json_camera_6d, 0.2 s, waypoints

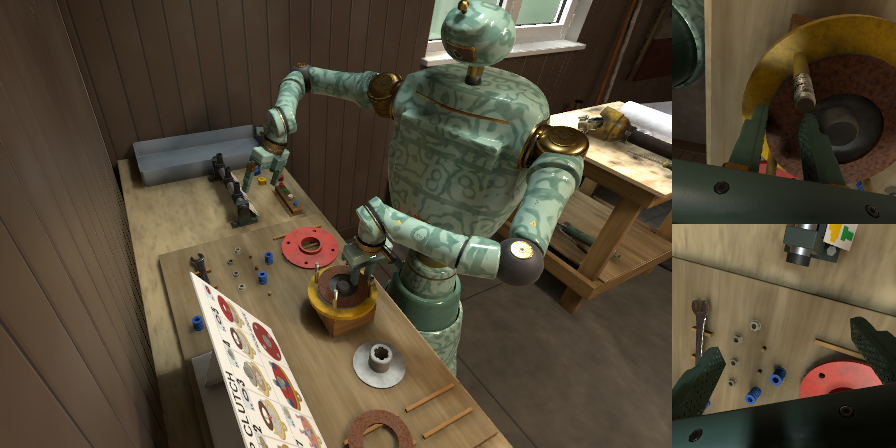R -226 -117 1175, -38 79 49, 55 -24 80, 110. L 63 135 994, -11 71 70, -88 25 -40, 28. Base. Camera 832, 5 -79 -61
{"right": {"position": [-0.226, -0.117, 1.175], "rotation": [-0.746, -0.570, 0.343, 0.550, -0.238, 0.801], "gripper": 0.110}, "left": {"position": [0.063, 0.135, 0.994], "rotation": [0.458, 0.658, -0.597, -0.882, 0.252, -0.398], "gripper": 0.028}, "base": [0.000, 0.000, 0.000]}

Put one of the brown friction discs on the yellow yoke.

{"right": {"position": [-0.226, -0.117, 1.175], "rotation": [-0.746, -0.570, 0.343, 0.550, -0.237, 0.801], "gripper": 0.110}, "left": {"position": [0.061, 0.141, 1.000], "rotation": [0.467, 0.579, -0.668, -0.882, 0.249, -0.401], "gripper": 0.015}, "base": [0.000, 0.000, 0.000]}
